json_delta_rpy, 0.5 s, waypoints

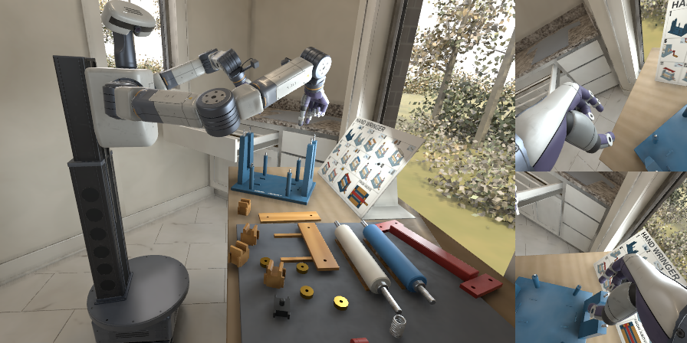R 657 -251 1102, -15 16 -98, 74 67 0, 25, tips 15 19 124, 15 75 125, 6 43 75, -10 40 66, -21 39 60. L 533 -24 1101, 14 -16 -98, -74 -67 0, 25, tips 15 -19 125, 15 -75 126, 6 -43 74, -10 -40 66, -21 -39 60. Base. Camera 261 -1132 1258, 24 91 -35, 97 -24 4

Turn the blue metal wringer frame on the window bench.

{"right": {"position": {"x": 0.3, "y": -1.2, "z": 0.2}, "rotation": {"roll": 0.1, "pitch": -0.1, "yaw": 0.0}, "grip": 0.27, "thumb": {"thumb_x": 0.1, "thumb_y": 0.1, "thumb_z": 0.0}, "index": {"index_x": -0.4, "index_y": -0.3, "index_z": 0.0}, "middle": {"middle_x": 0.0, "middle_y": 0.0, "middle_z": 0.1}, "ring": {"ring_x": -0.1, "ring_y": 0.8, "ring_z": -0.9}, "little": {"little_x": 0.4, "little_y": 0.0, "little_z": -0.8}}, "left": {"position": {"x": -0.1, "y": -0.8, "z": 0.1}, "rotation": {"roll": 0.1, "pitch": 0.0, "yaw": 0.0}, "grip": 0.27, "thumb": {"thumb_x": 0.0, "thumb_y": -0.4, "thumb_z": -0.3}, "index": {"index_x": -0.1, "index_y": -0.1, "index_z": 0.0}, "middle": {"middle_x": 0.0, "middle_y": -0.1, "middle_z": 0.1}, "ring": {"ring_x": -0.1, "ring_y": 0.0, "ring_z": -0.4}, "little": {"little_x": 0.3, "little_y": 0.0, "little_z": 0.0}}, "base": {"forward": -20.2, "left": -138.6, "turn_left": 8.9}}
